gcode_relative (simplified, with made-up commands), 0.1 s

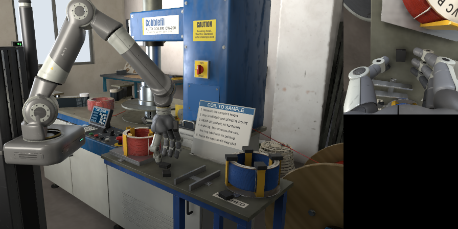R 514 100 51, 1 3 -100, 42 91 3, 59, tips 0 -43 176, 30 40 178, 0 40 178, -30 40 178. Base. Camera 712 -1057 496, -14 96 -23, 99 14 -1

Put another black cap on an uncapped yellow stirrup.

G91 G1 X0.0 Y0.0 Z0.0 A0.0 B0.0 C0.0 S59.5
